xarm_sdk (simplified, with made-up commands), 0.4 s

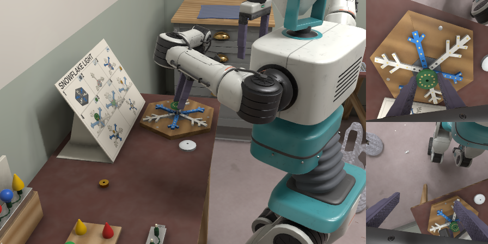R 317 -196 1072, 0 0 -100, 0 100 0, 128. L 507 -28 871, 17 24 -96, -81 59 0, 49. Base. Camera -301 938 1529, 55 -67 -51, -77 -63 0
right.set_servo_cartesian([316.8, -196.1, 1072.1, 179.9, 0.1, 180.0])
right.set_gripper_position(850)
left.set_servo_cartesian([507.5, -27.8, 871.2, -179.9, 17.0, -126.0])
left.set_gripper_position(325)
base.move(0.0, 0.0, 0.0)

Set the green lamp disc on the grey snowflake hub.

left.set_servo_cartesian([506.7, -27.8, 861.0, -179.9, 17.0, -126.0])
left.set_gripper_position(260)
